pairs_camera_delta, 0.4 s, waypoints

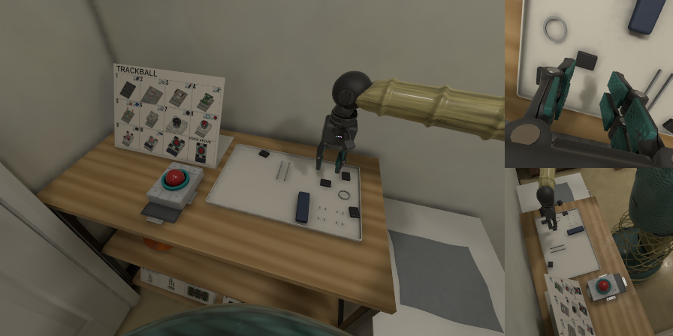R 233 -18 708, 0 71 71, -96 -19 19, 44. Base. Camera 1375, 0 -71 -70

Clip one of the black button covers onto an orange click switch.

position x=+10 y=+29 z=+29 rotation rx=+0.1 ry=+0.2 rz=-0.2 | base forward=+0 left=+0 turn_left=+0.0
